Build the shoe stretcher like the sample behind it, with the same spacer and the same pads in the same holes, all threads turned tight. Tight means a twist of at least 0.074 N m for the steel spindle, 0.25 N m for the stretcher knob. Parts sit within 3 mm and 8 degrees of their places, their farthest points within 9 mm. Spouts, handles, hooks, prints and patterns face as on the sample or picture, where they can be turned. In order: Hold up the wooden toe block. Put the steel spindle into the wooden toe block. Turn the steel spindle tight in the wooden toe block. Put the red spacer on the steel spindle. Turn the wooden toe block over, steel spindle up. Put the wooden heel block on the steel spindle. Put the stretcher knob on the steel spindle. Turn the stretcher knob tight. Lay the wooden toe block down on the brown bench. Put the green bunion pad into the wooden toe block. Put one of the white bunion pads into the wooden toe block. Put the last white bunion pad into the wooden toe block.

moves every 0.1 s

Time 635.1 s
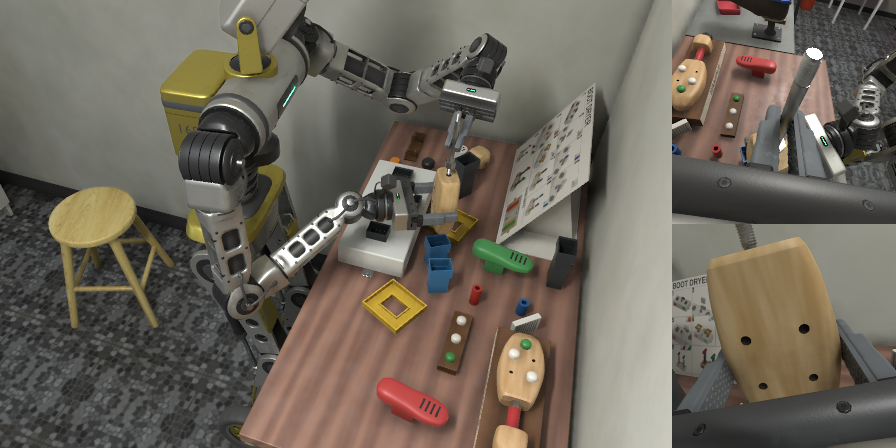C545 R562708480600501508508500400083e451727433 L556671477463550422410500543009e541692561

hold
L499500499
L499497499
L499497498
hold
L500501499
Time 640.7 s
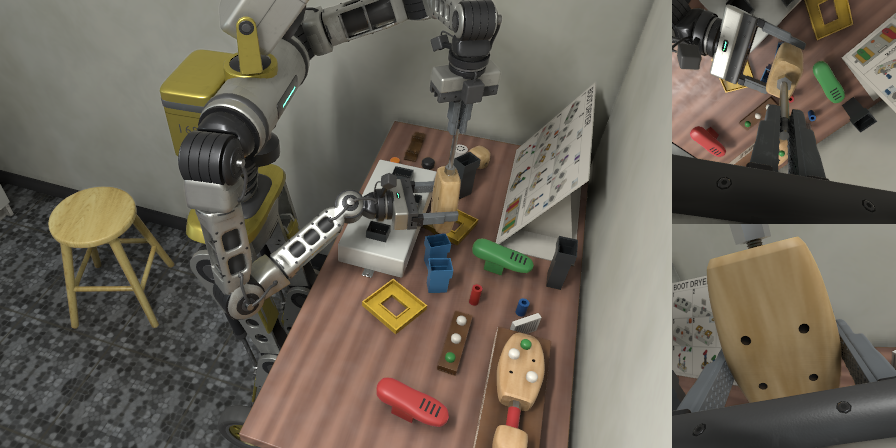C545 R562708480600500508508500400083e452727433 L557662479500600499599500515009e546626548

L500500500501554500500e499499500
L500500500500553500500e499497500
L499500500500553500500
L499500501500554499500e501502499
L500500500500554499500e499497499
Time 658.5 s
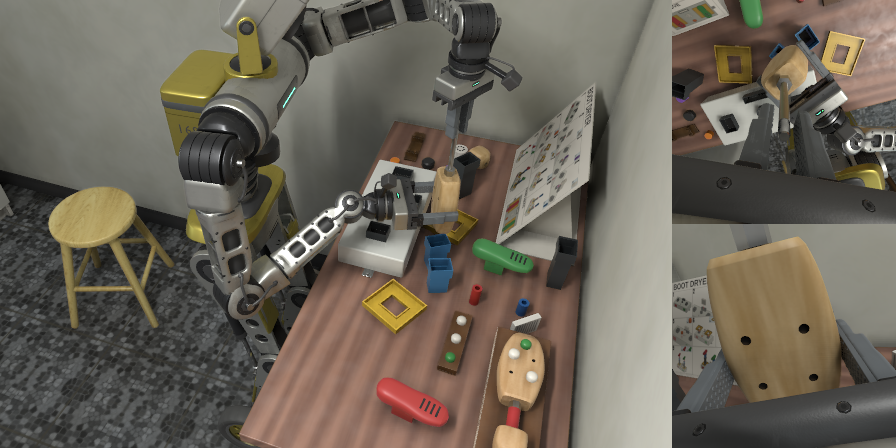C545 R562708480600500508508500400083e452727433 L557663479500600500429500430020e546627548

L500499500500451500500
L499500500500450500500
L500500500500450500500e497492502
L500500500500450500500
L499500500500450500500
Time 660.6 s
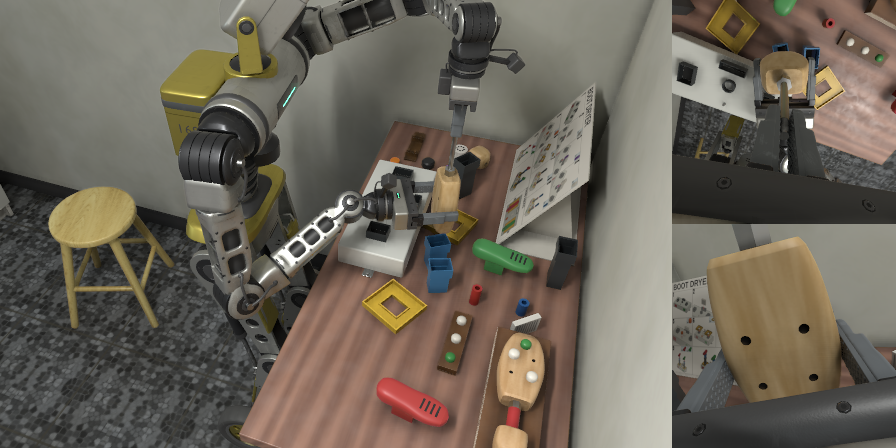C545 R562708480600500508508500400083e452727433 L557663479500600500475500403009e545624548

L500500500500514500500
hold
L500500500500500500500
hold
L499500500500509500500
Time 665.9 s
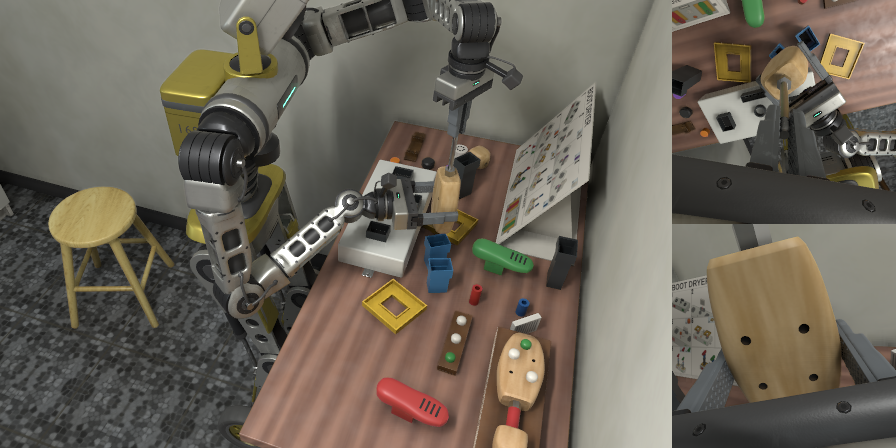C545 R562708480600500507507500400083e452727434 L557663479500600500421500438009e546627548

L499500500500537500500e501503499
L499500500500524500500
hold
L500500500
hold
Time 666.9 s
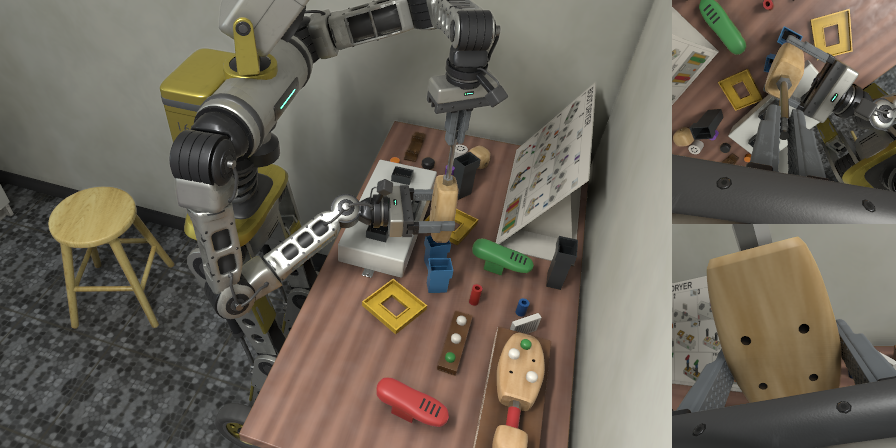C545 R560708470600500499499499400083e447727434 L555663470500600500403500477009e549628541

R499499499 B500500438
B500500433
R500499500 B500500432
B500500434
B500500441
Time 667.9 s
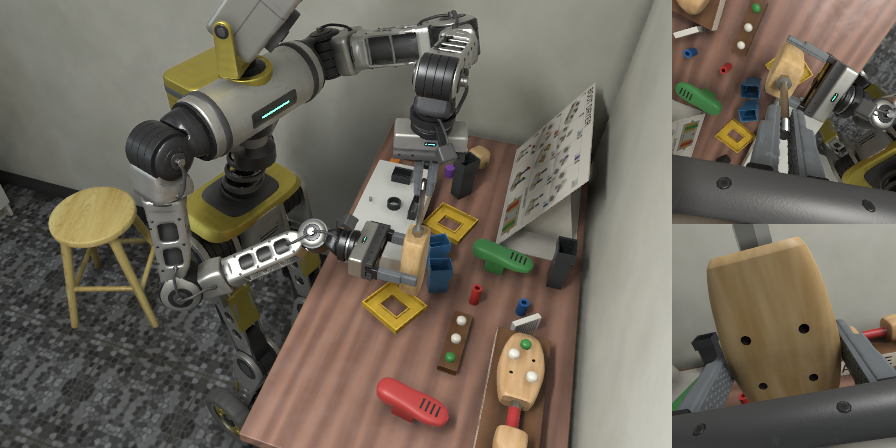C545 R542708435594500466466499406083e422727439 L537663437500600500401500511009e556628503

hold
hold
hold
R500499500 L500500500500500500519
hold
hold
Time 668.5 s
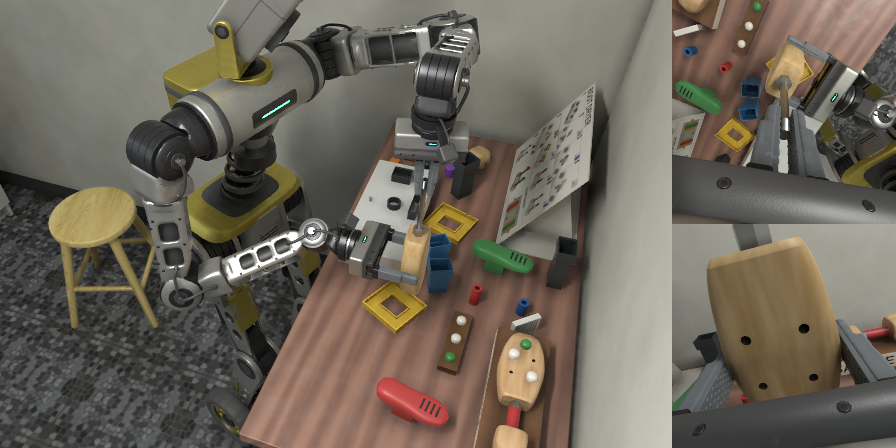C545 R542708436594500467467500406083e422727439 L537663437500600500401500510009e556628504

hold
hold
hold
hold
hold
L500492500
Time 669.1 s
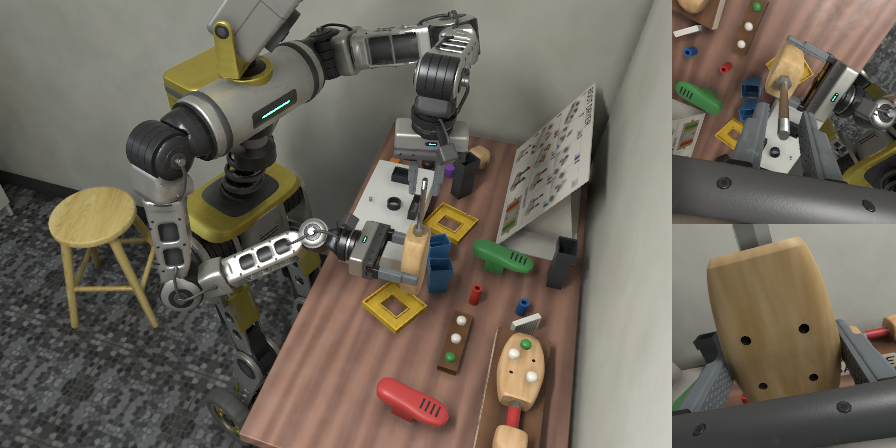C545 R542708436594500467467500406083e422727438 L537663437500600500401500511028e556628504

L500478500
L503474505500493500500
L510482513501481499500e500487512
L516491519501472498508e504487519
L517496521501469498500e505486523
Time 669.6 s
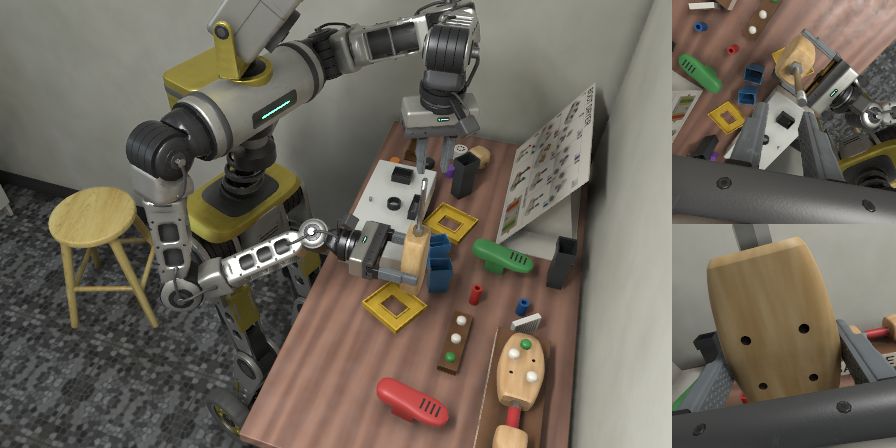C545 R542708436594500467467500406083e422727438 L541654442501600501401501486036e555622508

L517499521501468498500e504486524
L517500520501468498500e503488523
L517500520501468498500e501487523
L517500521501467498500e500488523
L517499522501467498500e502493521
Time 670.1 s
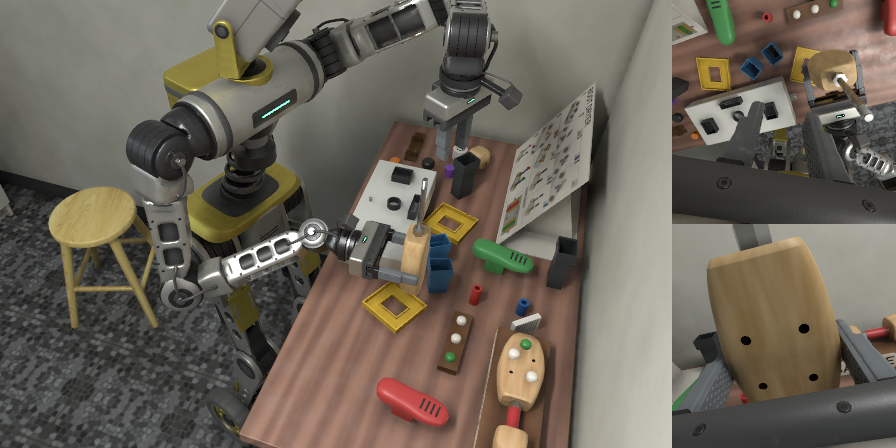C545 R542708436594500467467500406083e422727439 L551654453503600504428505431036e557615521

L517499521501468498500e503497520
L517500520500468497500e502497519
L517501520500468497500e502497518
L517502519501468497500e502499516
L516504517501468496500e501499514
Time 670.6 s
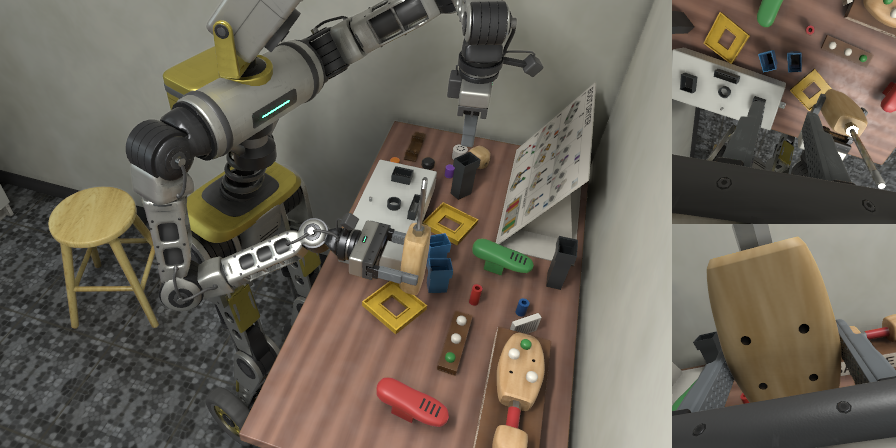C545 R542708436594500467467500406083e422727439 L560654464504600507481508402036e558614531

R500500500 L515508514500468496500e501500512
L514511511500468496500e501500510
L513514508500468496500e501501506
L513517505500468496500e501502504
L512520503500468495500
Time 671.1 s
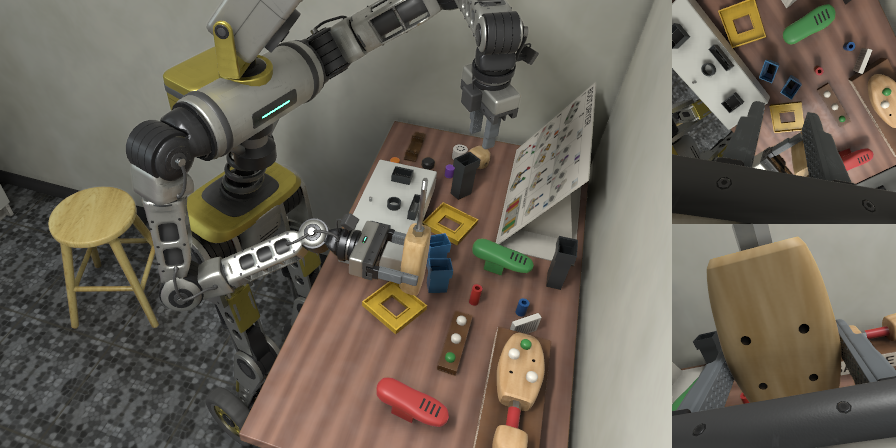C545 R542708436594500467467500406083e422727439 L568661470506599511542507409036e558614535

L511522501499468495500
L511524500499468495500
L511524500499468495500
L511524499499468495500
L510524499499468494500
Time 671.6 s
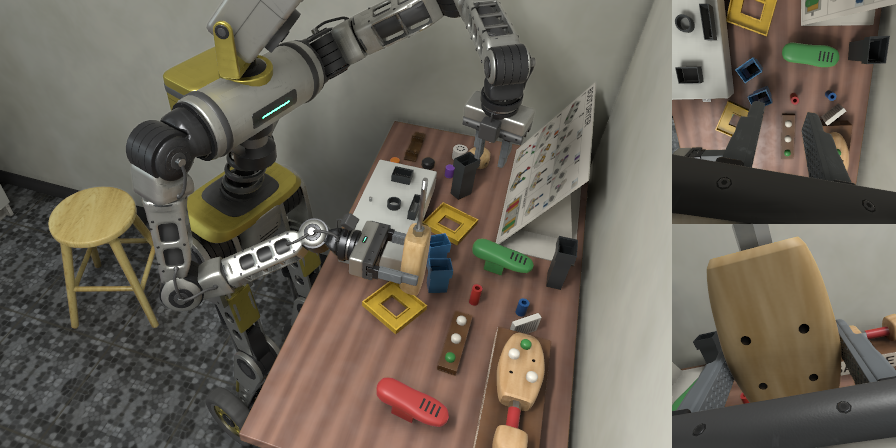C545 R542708436594500467467500406083e422727439 L574674470508599514587500450036e560618534

L508519500499475495500
L504508500
L501501501500497500500
hold
hold
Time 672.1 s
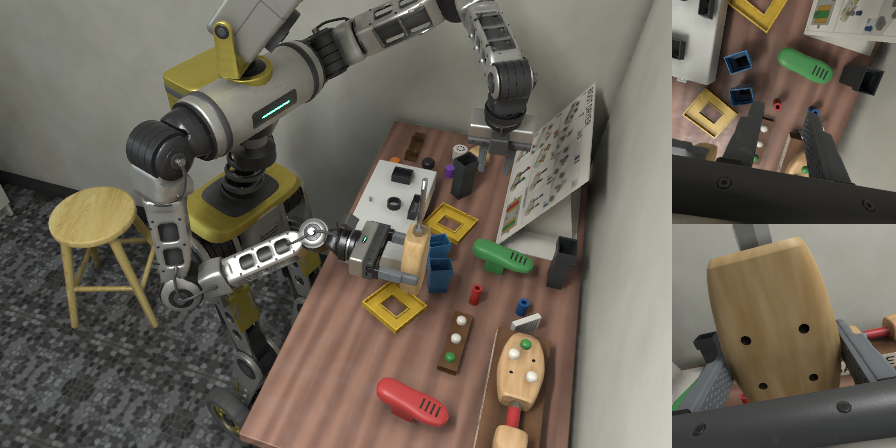C545 R542708436594500467467500406083e422727439 L577679470508598515596496471036e561619533

L504510500499487497500
L509520500499474495500e501503494
L511525500499469494500e501504492
L511524499498468493500
L511524499498468493500e506514494
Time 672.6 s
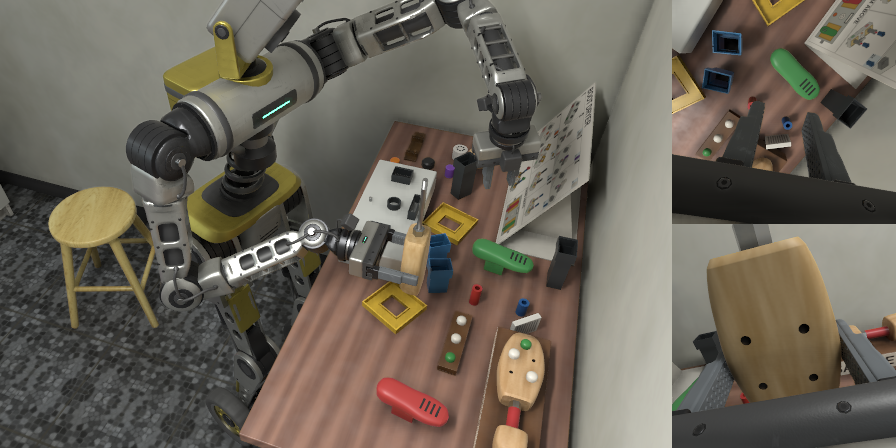C545 R542708436594500467467500406083e422727439 L581689470510598518598487514036e562622530

L511524500498468493500e506515494
L511524500498469493500e505514494
L511523500498469493500e506517494
L511523500498468492500
L510524500498468492500
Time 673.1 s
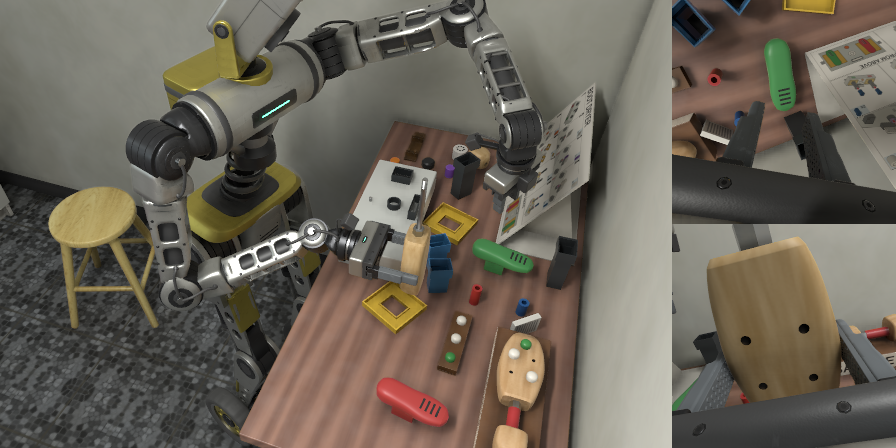C545 R542708436594500467467500406083e422727439 L587702470511597521570477568036e565630526

L508523498497469492500
L506522496497469492500e503517492
L502520494497469492500
L498519492497469491500
L494517488497469491500
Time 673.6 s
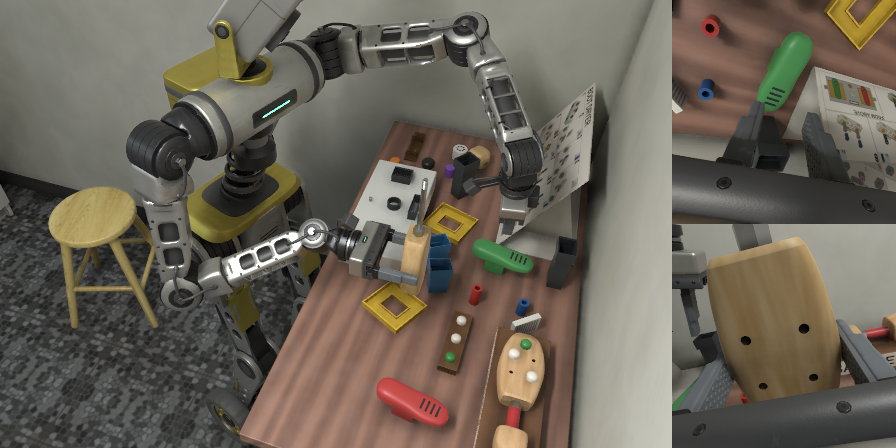C545 R542708436594500467467500406083e422727439 L590713468513596523522474594036e566638520

L489516486497469491500
L487514484497469491500
L486514484497469491500e493506477
L485513483497469490500e491504477
L485514483496469490500e493510480
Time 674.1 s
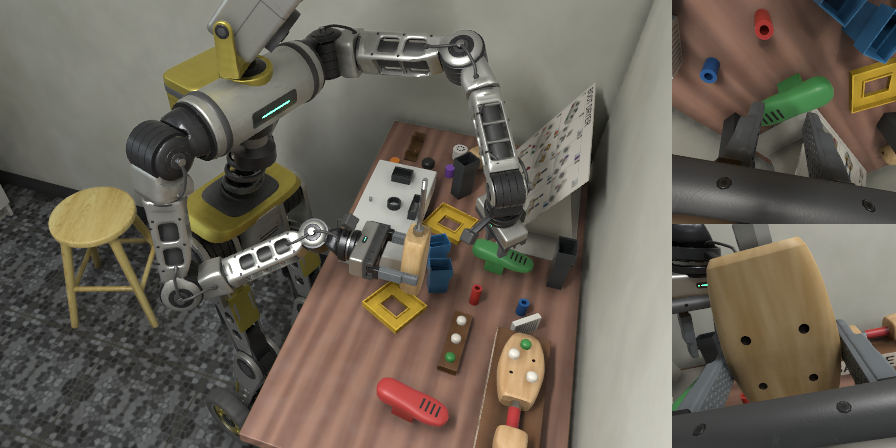C545 R542708436594500467467500406083e422727439 L583722458515595527456481588036e563642509

L486514483496469490500e494516483
L486515484496469490500
L487520486496471490500
L489527489497475491500
L495530495498484495500
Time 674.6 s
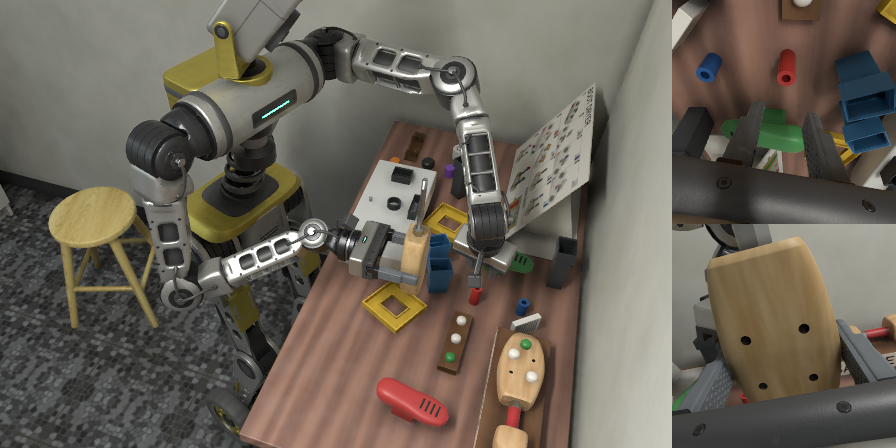C545 R542708436594500467467500406083e422727439 L576733450516594530415498552036e558651499

L499527500499494498500
L501516502
L500505501500500500500
hold
R500499500500501500500
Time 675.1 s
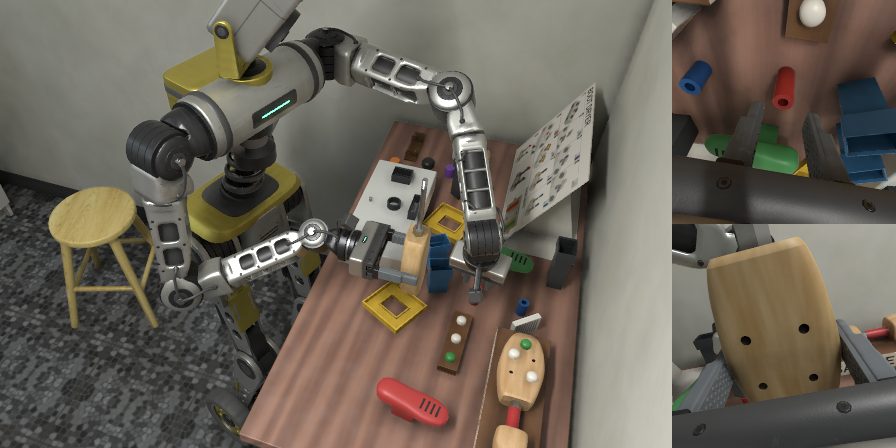C545 R542708436594500467467500406083e422727439 L575740450516594530412500547036e557656497

hold
hold
L502509502
L503519503
L502522504e497511497
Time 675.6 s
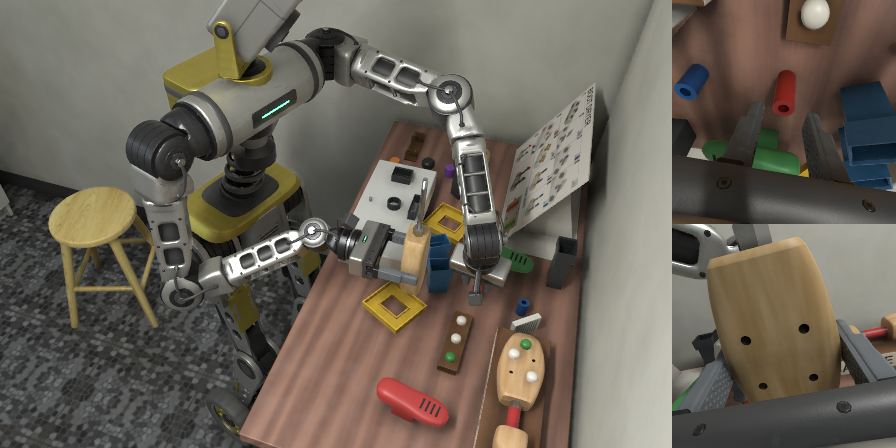C545 R542708436594501466466500406083e423727439 L576744451516594530412500547036e557659497

L501519503
L500511502
hold
hold
L500500500500500500464
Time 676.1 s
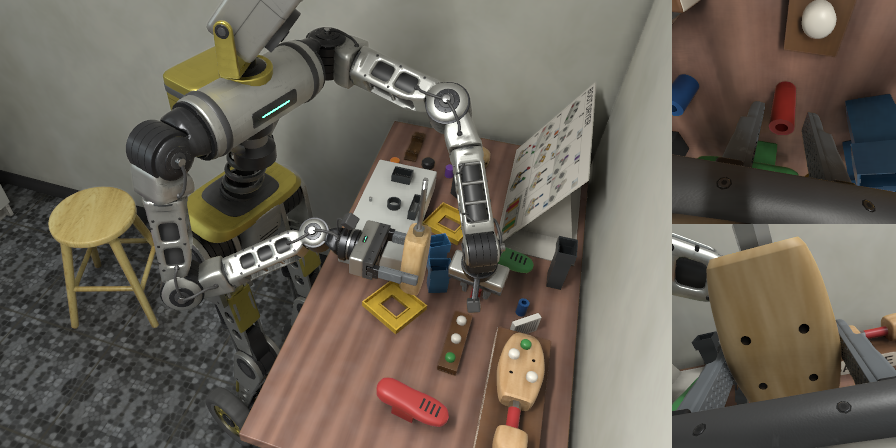C545 R542708436594501466466500406083e423727439 L576750452516594530412500547036e556661496

hold
hold
hold
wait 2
L500486500
L500471500
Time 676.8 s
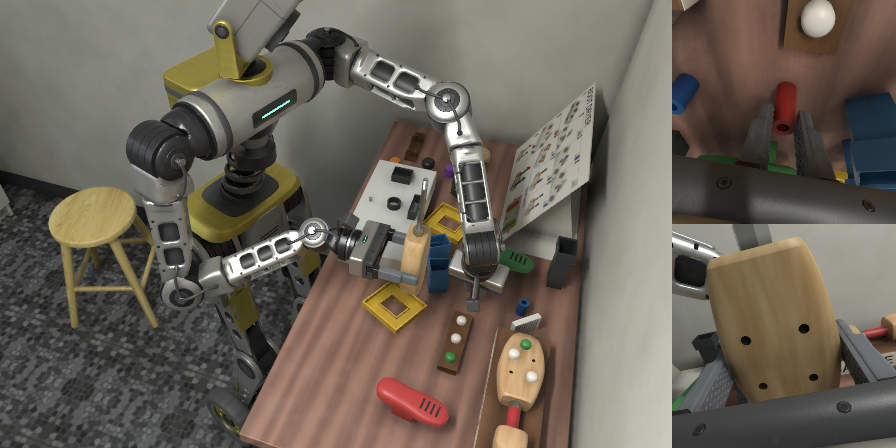C545 R542708436594501466466500406083e423727439 L576748452516594530412500547020e557660497

L500458500499503500500
L498451499500506500500e506466511
L497448498500509500500e503464508
L496448498500510501500e502467510
L496448499500511501500e501469511
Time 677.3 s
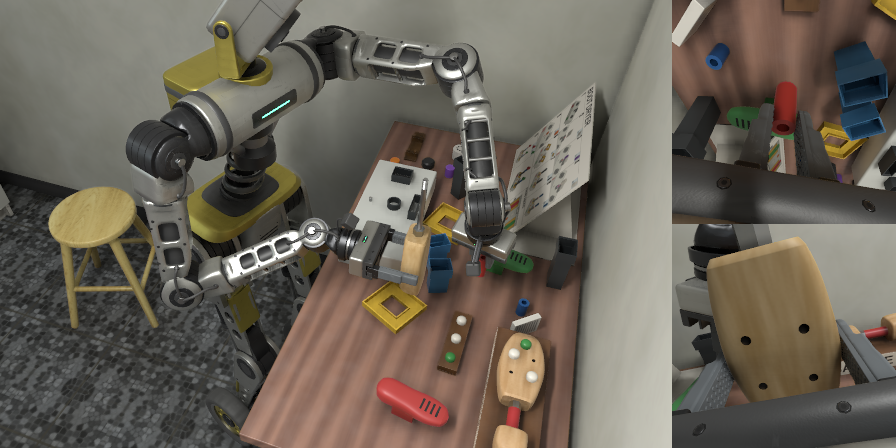C545 R542708436594500466466500406083e423727439 L575721451519594527418500558020e560642503

L497448499500511500500e499470511
L496448498500511500500e497472510
L496448497500512501500e496474509
L496448497500512501500e495476509
L496448498500511500500e493476508
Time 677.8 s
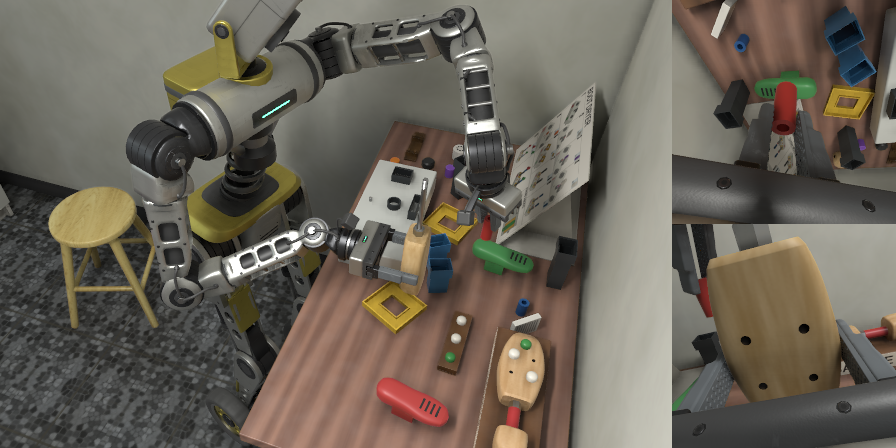C545 R542708436594501466466500406083e423727439 L573693450524595522433500574020e558627509

L496448498500511500500e492477508
L496448498500511500500e492478507
L496449498500511500500e491480505
L495449497500511500500e489481503
L488451495500512500500e487481500
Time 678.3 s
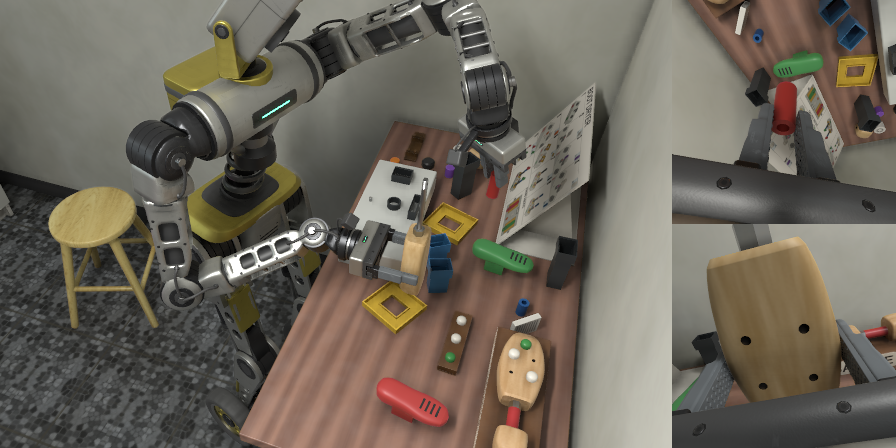C545 R542708436594501466466500406083e423727439 L571664449528595516451500587020e553615512

L479455492500513500500e485481497
L469464488500513500500
L461472486500513499500
L456480484501512499500
L455486484501511499500
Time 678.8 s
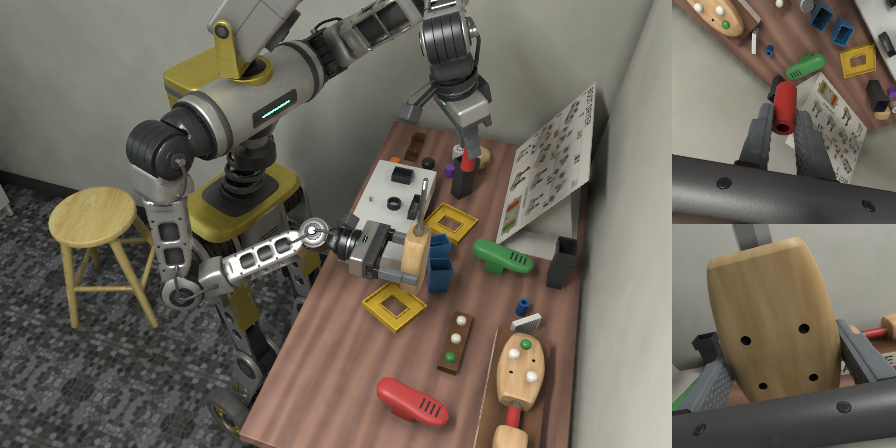C545 R542708436594501466466500406083e423727439 L556646443532594509471501596020e544607508

L464493487500508499500
L475497491500506500500e488494493
L487500496
L496500499500501500500
hold
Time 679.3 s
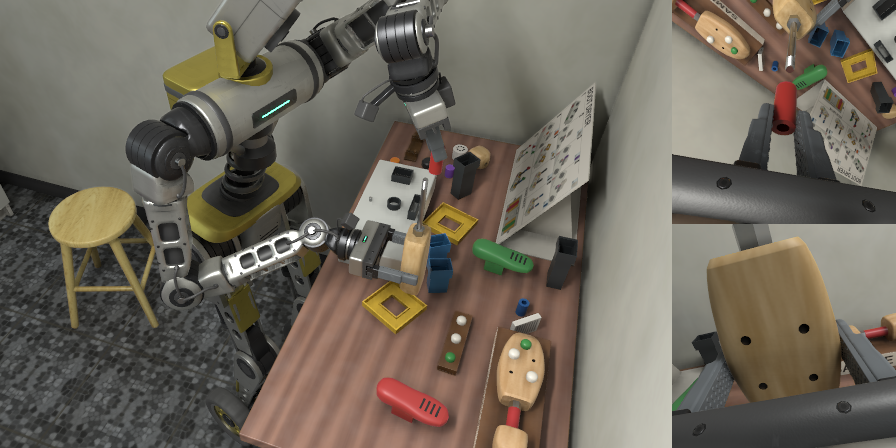C545 R542708436594500466466500406083e423727439 L541644438534594506483500598020e539604504

hold
hold
L493503499
L487506497
L490507497
L496507499
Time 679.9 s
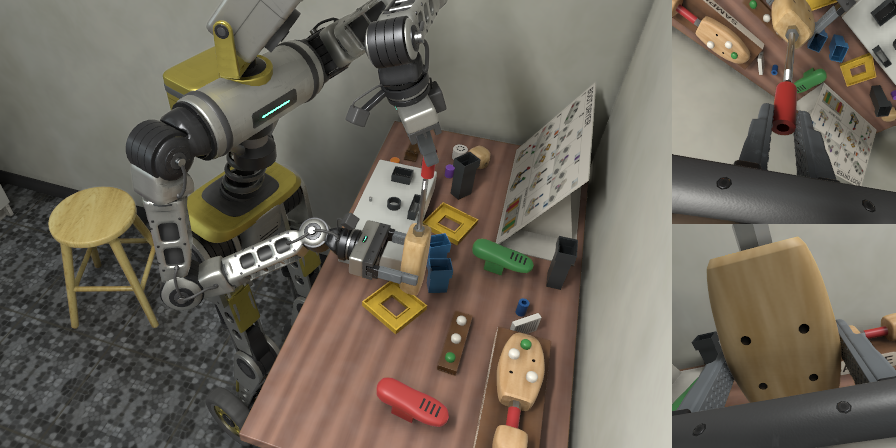C545 R542708436594501466466500406083e423727439 L538645437534594506483500599020e538604503

L500509501499500501500
L500510501498500501500
L500506501
hold
hold
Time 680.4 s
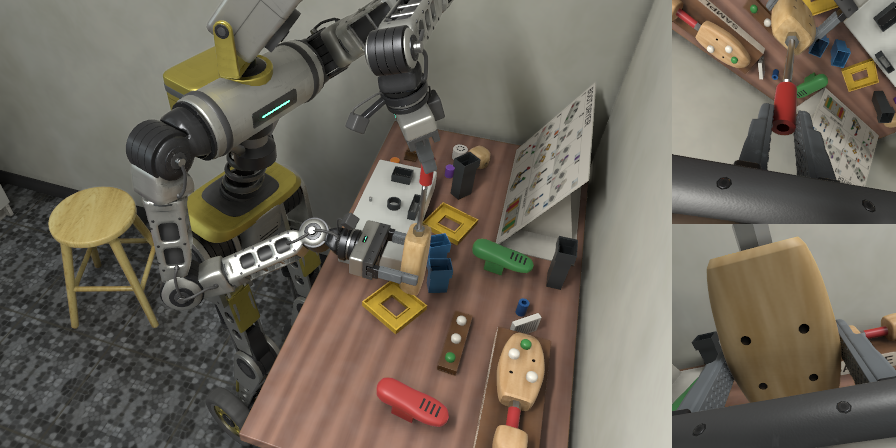C545 R542708436594501466466500406083e423727439 L538649437533594504483501599020e540605504

L501504502498500501500
L501509503496500501500
L501511503497500501500
L500511501
R499499499501500499500 L500508500
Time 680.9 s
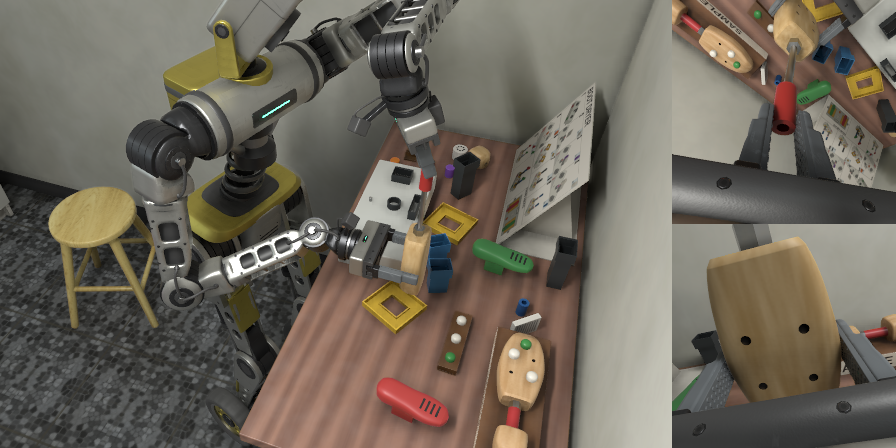C545 R542708436594501466466498406083e423727439 L538653438531595500483505598020e543607506

hold
hold
hold
R500498500 L499506499504500499500
L499514497506500498500
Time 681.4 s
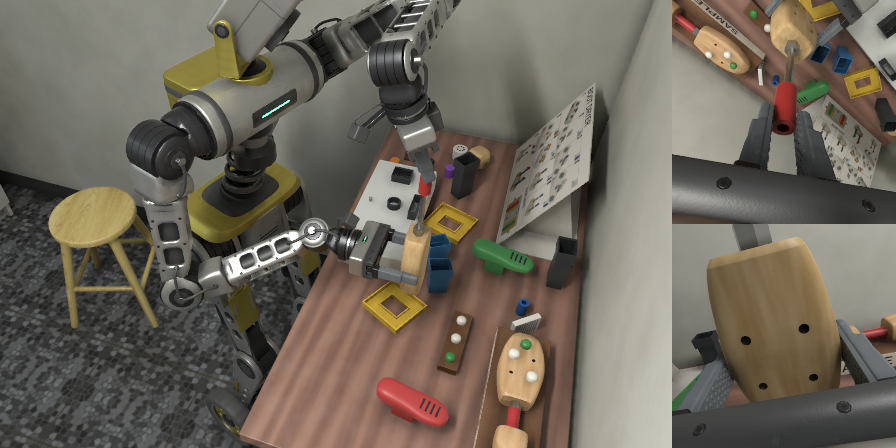C545 R542708436594501466466499406083e423727439 L538656438532595504483502599020e543607505

L499523497504500498500
L499529499e502507495
L499534500
L499534500500500500500
L500527500
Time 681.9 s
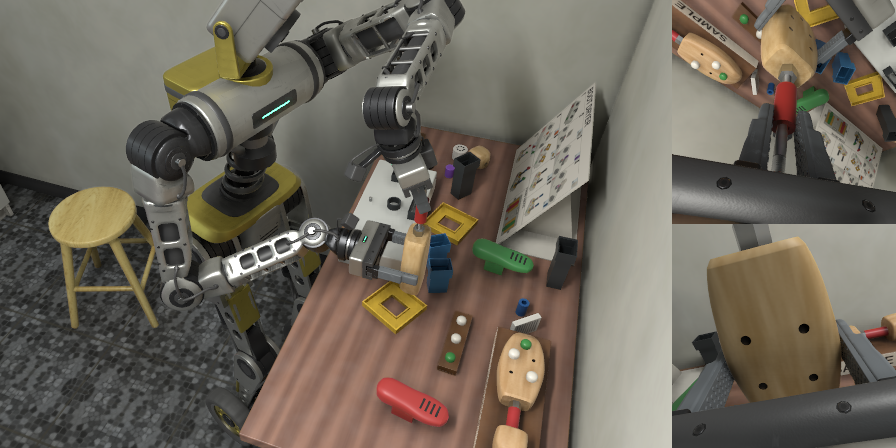C545 R542708436594500466466500406083e423727439 L538671437533594506483500598020e545613501

L500518500
L499509501
L499503500
L500500500
hold
B500500501
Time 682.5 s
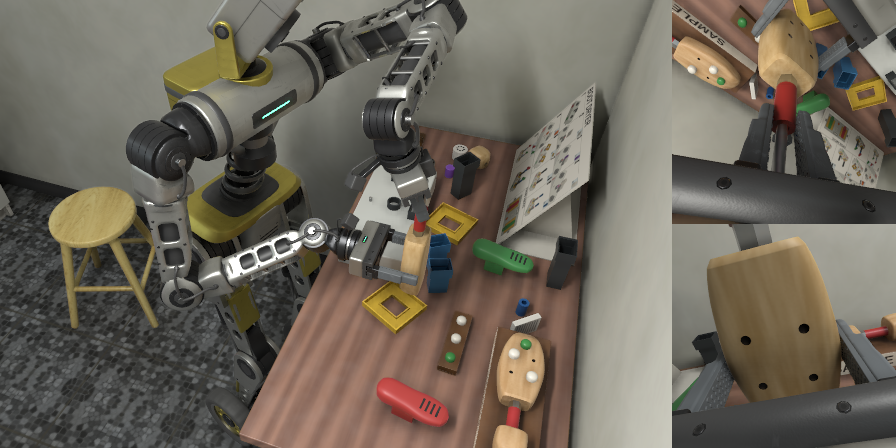C545 R542708436594500466466500406083e423727439 L538676437533594506483500598020e546615500

B500500509
B500500523
R500499501 B500500539
L501500501 B500500552
B500500562
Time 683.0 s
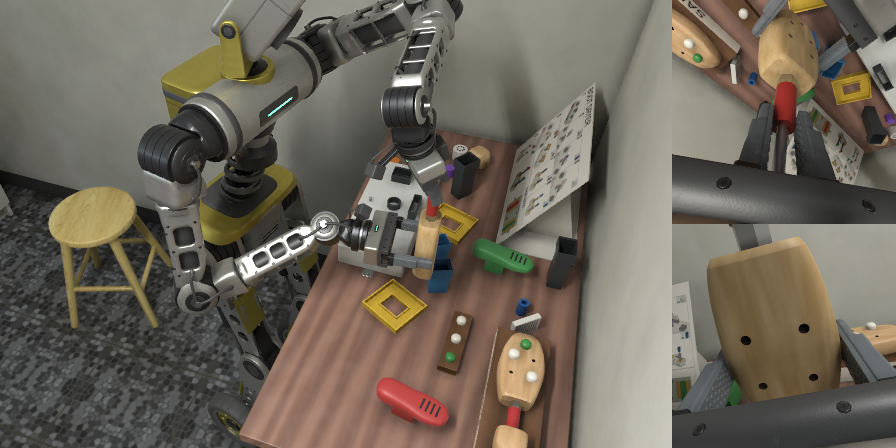C545 R551708449598501479479500402083e430727437 L546676449532594510470500595020e546615511

R500499501 L500500501 B500500567
L500500501 B500500568
B500500565
B500500557
B500500545
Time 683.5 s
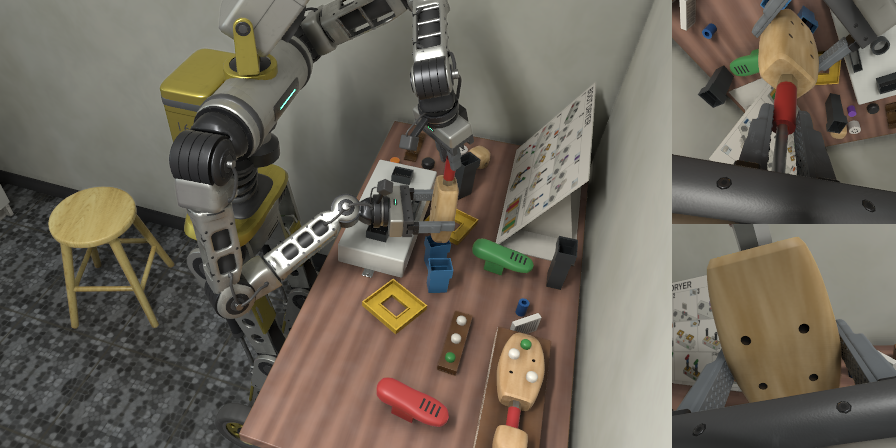C545 R561708475600501503503499400083e447727434 L556676474529594518448500585020e541615534

B500500531
L499500499 B500500515
R499499498
hold
R500499499 L500500499
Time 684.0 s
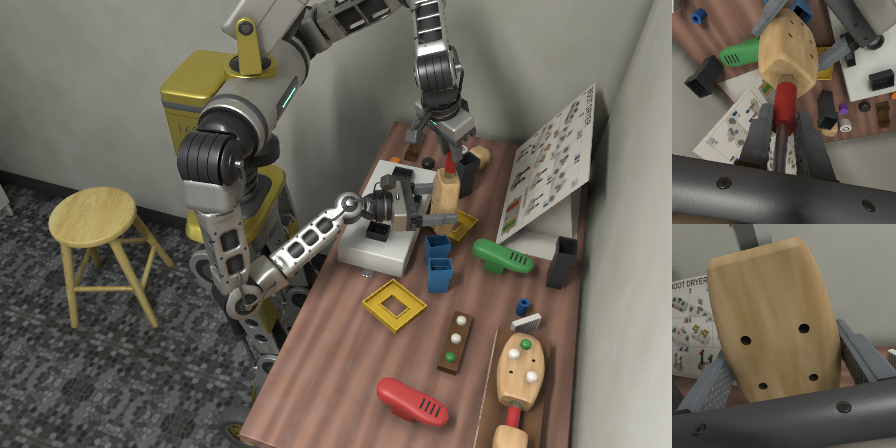C545 R562708478600501507507499400083e451727433 L557676478528594519445500583020e539615539

hold
hold
hold
L500500500500500500515
hold
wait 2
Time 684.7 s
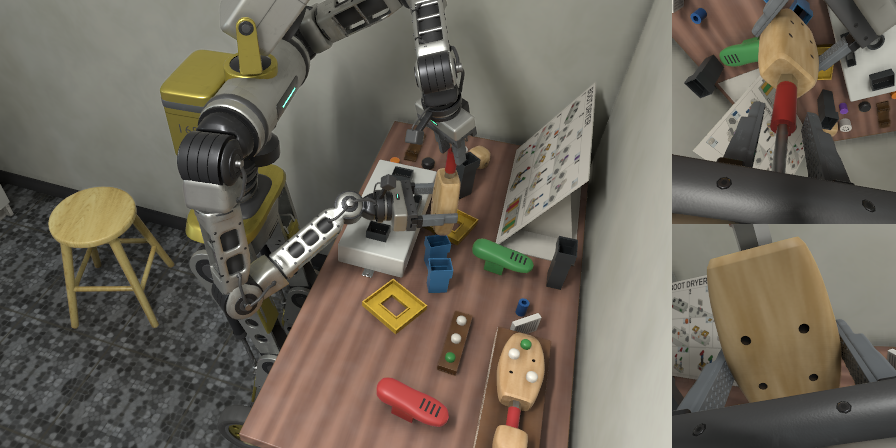C545 R562708479600500507507500400083e451727433 L558676478528594519445500583035e539615539

L499495500
L499483500
L500469500
L500456500
L501456505500502501500
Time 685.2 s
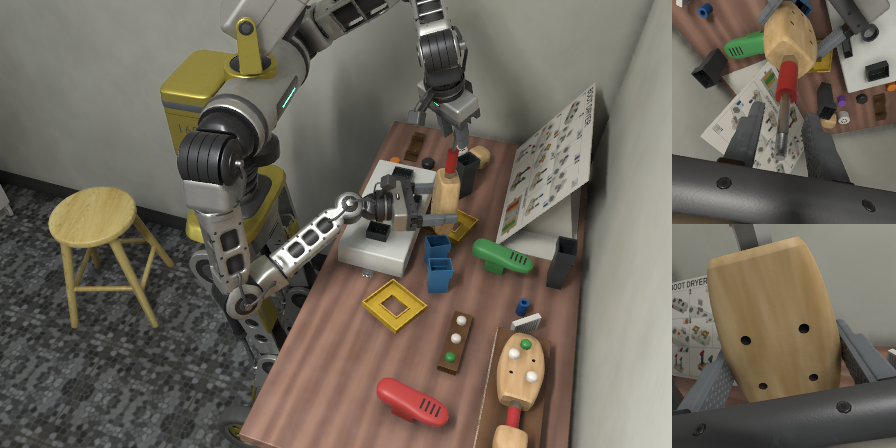C545 R562708479600500507507500400083e451727433 L558664478528594519445500583035e537611540

L503473519501507503500e497491521
L507495534501512505540e505499536
L509514542502515507500e511509545
L509526543502517508500e513517547
L509530543502517508500e510521547
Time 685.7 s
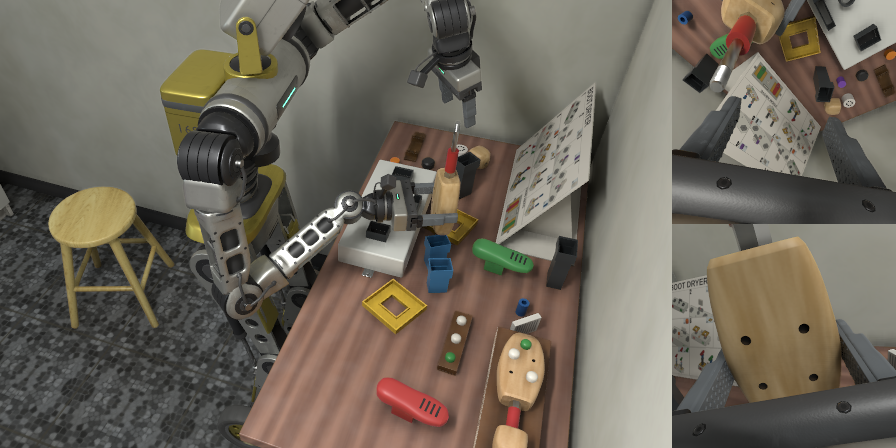C545 R562708479600500507507500400083e451727433 L561663495522596515465494594075e539612559

L509529543501517508500e506522546
R500499500 L509528544501517508500
L508529544502517508500
L508529543502517507500
L509528543502517507500
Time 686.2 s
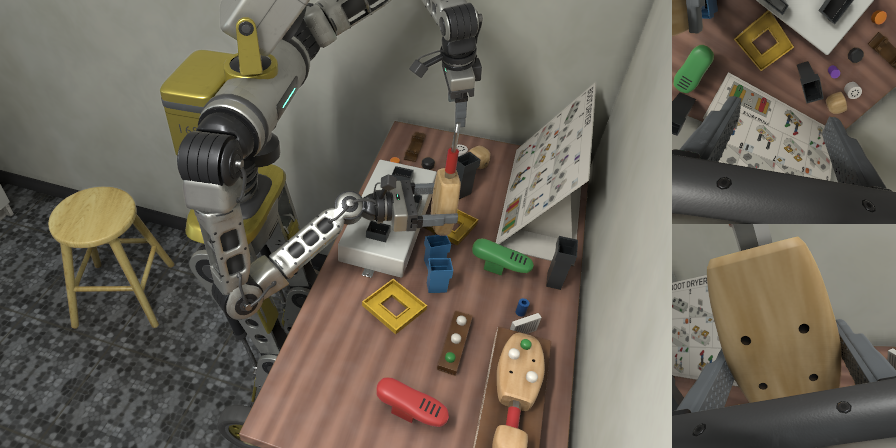C545 R562708478600500507507500400083e451727433 L565677517513598511495489599075e540626583

L509528544502517508500
L509529544502517508500e489520531
L511530542501517507500e489518526
L514530540501517507500e490518522
L518531538501517507500e493518516
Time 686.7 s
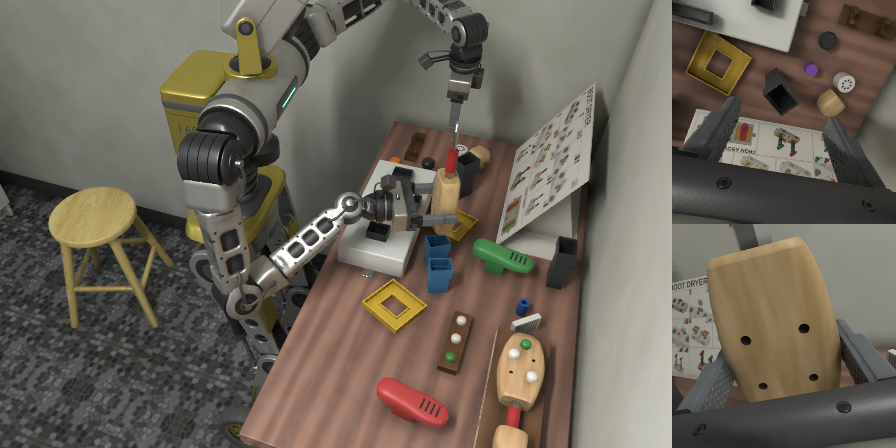C545 R562708478600500507507500400083e451727433 L572695543502599511532489594075e535637599

L521532535500517507500e496516510
L524533533499518507500
L527533530498518507500
L529533527498518507500
L531533525498518507500
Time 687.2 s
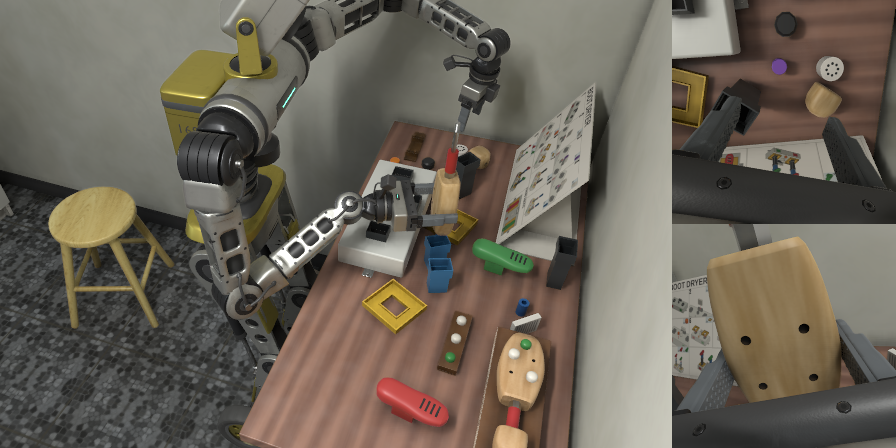C545 R562708479600500507507500400083e451727433 L584712559492599510559497581075e535646600

L532533524498517506500
L530534522497516506500
L525538519497514505500
L518540514498511503500
L509536508500506501500e509519482
